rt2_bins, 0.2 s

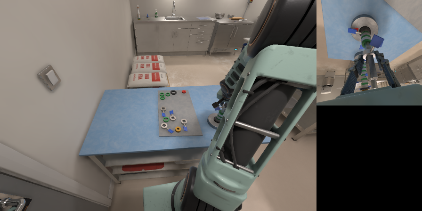R 440 -360 179, 32 -47 -82, 82 57 0, 41. Base. Camera 1 123 679, 70 -10 -71, -15 -99 0

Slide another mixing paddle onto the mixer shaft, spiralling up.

0 128 128 111 128 128 128 198 128 128 128
